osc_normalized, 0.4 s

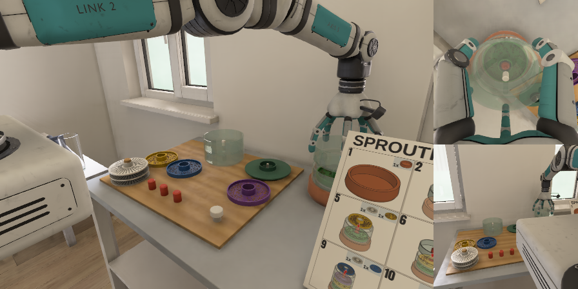R 786 -184 150, 0 0 -100, 0 100 0, 147, tips 0 -82 148, 77 -26 148, 48 66 148, -48 66 147, -77 -25 148. Base. Camera 81 -386 434, 67 64 -36, 67 -74 -6

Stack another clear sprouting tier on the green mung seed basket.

[0.000, -0.006, -0.137, 0.000, 0.000, 0.000, -0.67, 0.000, -0.006, 0.002, 0.000, 0.000, 0.000, 0.001, 0.006, 0.000, 0.000, 0.000, 0.000, 0.000, 0.000, 0.000, 0.000, 0.000, 0.000]
